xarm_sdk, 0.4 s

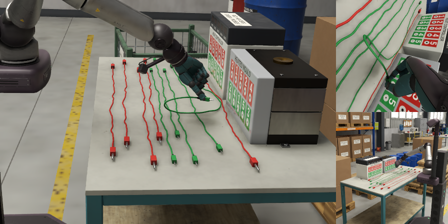R 645 -191 87, 59 -39 -71, 29 92 -27, 1, tips 18 35 124, 16 57 126, 6 45 63, -10 43 56, -22 42 51. Base. Camera 357 -1601 574, 12 93 -36, 99 -11 5
arm.set_servo_cartesian([645.2, -191.3, 87.4, -159.0, 40.9, 176.8])
arm.set_gripper_position(9)
arm.move_thumb(18.4, 34.9, 124.2)
arm.move_index(15.9, 56.8, 125.9)
arm.move_middle(6.5, 44.9, 62.7)
arm.move_ring(-10.1, 43.4, 55.8)
arm.move_little(-22.1, 41.9, 51.0)
base.move(0.0, 0.0, 0.0)

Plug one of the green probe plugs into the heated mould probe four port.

arm.set_servo_cartesian([681.9, -132.9, 68.8, -153.2, 43.1, 195.3])
arm.set_gripper_position(1)
arm.move_thumb(17.9, 44.4, 121.3)
arm.move_index(16.7, 47.1, 122.0)
arm.move_middle(6.4, 44.8, 63.0)
arm.move_ring(-10.2, 43.6, 55.6)
arm.move_little(-21.4, 41.3, 50.7)
